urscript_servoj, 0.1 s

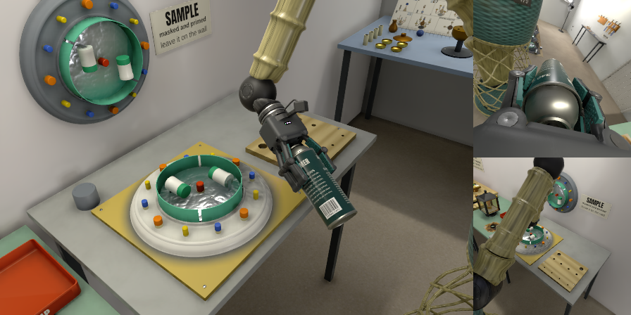R joints 141 23 6 122 29 -67 23, 493 -120 200, -52 74 -42, 78 61 11, 64. Torso joints 630. Base. Camera 577 495 691, 9 -80 -59, -100 -9 -3
servoj([2.4595, 0.3948, 0.1060, 2.1268, 0.5056, -1.1707, 0.4084])
rq_move(109)
set_torso([0.630])
set_base([0.000, 0.000, 0.0000])

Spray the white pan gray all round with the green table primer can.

servoj([2.4447, 0.3464, 0.1431, 2.1198, 0.5207, -1.1620, 0.4394])
rq_move(131)
set_base([0.000, 0.000, -0.0004])
